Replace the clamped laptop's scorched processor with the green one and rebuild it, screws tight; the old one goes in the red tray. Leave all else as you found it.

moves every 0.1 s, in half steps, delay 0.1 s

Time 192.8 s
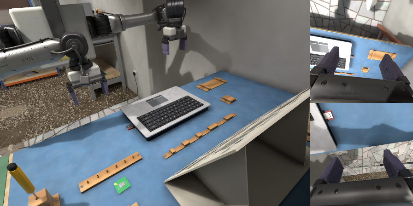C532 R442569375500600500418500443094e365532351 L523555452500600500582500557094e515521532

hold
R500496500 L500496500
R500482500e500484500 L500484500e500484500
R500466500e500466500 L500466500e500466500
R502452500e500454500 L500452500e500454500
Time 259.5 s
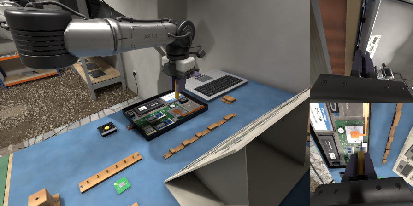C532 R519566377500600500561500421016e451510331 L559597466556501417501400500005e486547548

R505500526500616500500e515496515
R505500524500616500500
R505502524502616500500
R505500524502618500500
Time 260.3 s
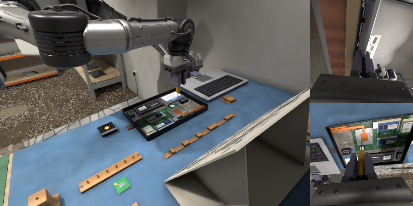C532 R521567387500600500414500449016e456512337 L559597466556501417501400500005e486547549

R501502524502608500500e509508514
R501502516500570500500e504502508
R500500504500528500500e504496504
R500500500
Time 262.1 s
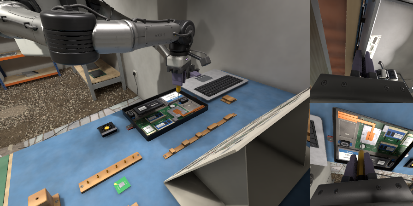C532 R522569392500600500457500409016e459512341 L559597466556501417501400500005e486547548

R500508504498376500500e502498504
R498508504498376498500e502492502
R496508502500376498500e502490500
R498508500500376500500
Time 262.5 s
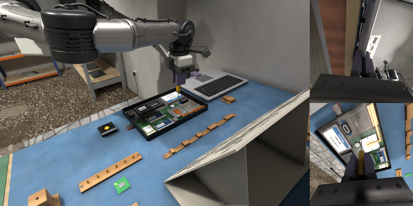C532 R522569393500600500544500410016e459511341 L559597466556501417501400499005e486547548

R496508500498376498500
R496508500498374498500
R496508500498374498500e500500500
R498508498498376500500e500494500
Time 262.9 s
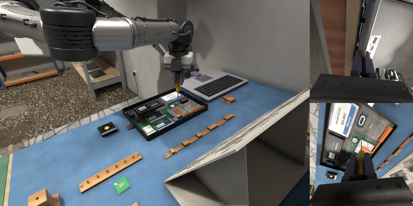C532 R521569393500600500599500490016e459511341 L559597466556501417501400500005e486547548

R498508498498376498500e500494498
R498508498500376498500e498496496
R498508496500376498500
R498508496500376498500
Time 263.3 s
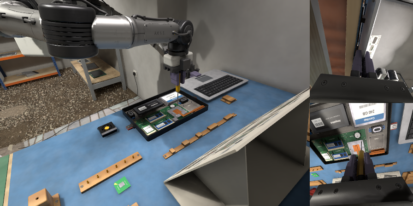C532 R520569393499600500578500563016e459509341 L559597466556500417500400500005e486547549

R500508496498376498500
R500508498498384498500e500498500
R500508498498426498500e500496500
R500508498500470498500
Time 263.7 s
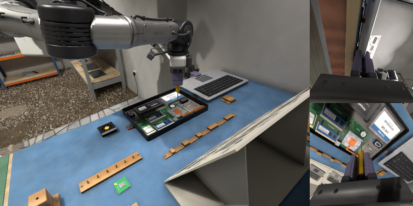C532 R520568392499600500502500600016e459509340 L559597466556501417501400500005e486547548

hold
hold
hold
R500500500
R500494500498508498500
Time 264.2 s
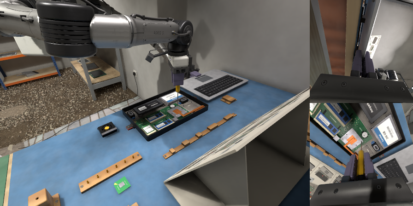C532 R520568392499600500489500599016e459509340 L559597466556501417501400500005e486547548

R500492502500550498500
R500494502500594500500e500498500
R500500504500618500500
R502500504500622500500
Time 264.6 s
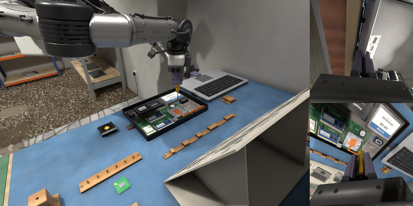C532 R520567393500600500544500590016e459508340 L559597466556501417501400500005e486547548

R502500504502622500500e502498502
R502500502502622500500
R504498502500622500500
R504500502500622502500
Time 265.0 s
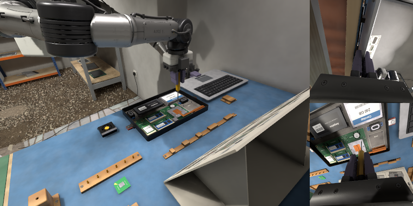C532 R520568393500600500594500533016e459509340 L559597466556501417501400500005e486547549

R504500502500622500500e502502504
R504500498500624500500
R504500498500624500500
R502502498500622500500e500502500
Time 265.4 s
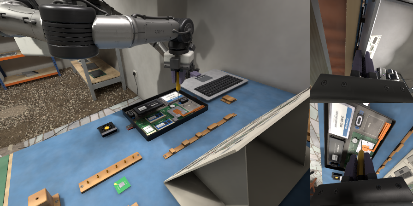C532 R521568393500600500578500438016e459510341 L559597466556501417501400500005e486547548

R502500498500622500500
R502498496502622500500
R502500496502624500500e498504498
R500500496500624500500
